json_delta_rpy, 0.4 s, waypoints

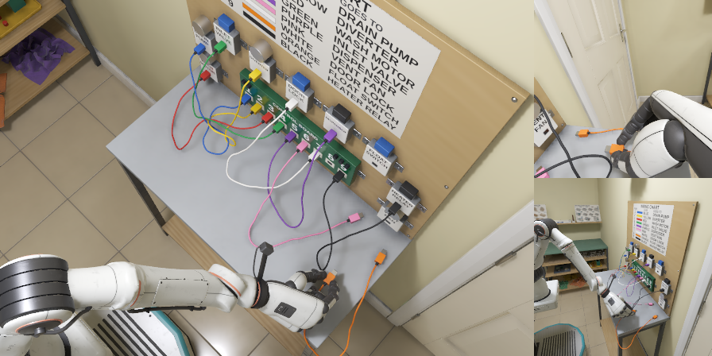R 646 -358 64, 71 0 -70, -2 -100 -2, 1, tips 21 51 177, 22 84 179, 9 63 91, -14 58 81, -31 59 73. Base. Camera 362 -460 1368, 27 27 -92, 69 -72 -1

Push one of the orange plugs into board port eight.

{"arm": {"position": {"x": -33.8, "y": 78.8, "z": 53.5}, "rotation": {"roll": 0.2, "pitch": 0.6, "yaw": -0.3}, "grip": 0.00, "thumb": {"thumb_x": 2.1, "thumb_y": 21.0, "thumb_z": -7.0}, "index": {"index_x": 3.1, "index_y": -20.9, "index_z": -7.2}, "middle": {"middle_x": 0.0, "middle_y": 1.5, "middle_z": -2.1}, "ring": {"ring_x": -0.8, "ring_y": 3.1, "ring_z": -1.9}, "little": {"little_x": 0.4, "little_y": 0.3, "little_z": -0.7}}, "base": {"forward": 0.1, "left": 0.1, "turn_left": 0.0}}
